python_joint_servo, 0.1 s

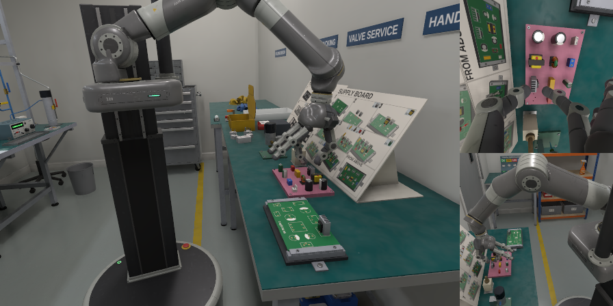R joints -82 60 -28 82 13 60 132, 335 541 871, -3 -10 -99, -23 -97 11, 21, tips 0 -23 176, 30 125 157, 0 21 178, -30 124 157. Torso joints 845. Base. Camera 1007 62 1159, -91 28 -31, 31 95 -4
arm.servo_j([-1.424, 1.047, -0.483, 1.431, 0.233, 1.052, 2.303])
arm.gripper.move(0.021)
arm.move_thumb(0.000, -0.023, 0.176)
arm.move_index(0.030, 0.125, 0.157)
arm.move_middle(0.000, 0.021, 0.178)
arm.move_ring(-0.030, 0.124, 0.157)
torso.move(0.845)
base.move(0.000, 0.000, 0.000)

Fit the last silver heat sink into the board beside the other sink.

arm.servo_j([-1.418, 1.069, -0.479, 1.418, 0.243, 1.043, 2.311])
arm.move_thumb(0.000, -0.023, 0.175)
arm.move_middle(0.000, 0.022, 0.178)
base.move(0.000, 0.000, -0.001)
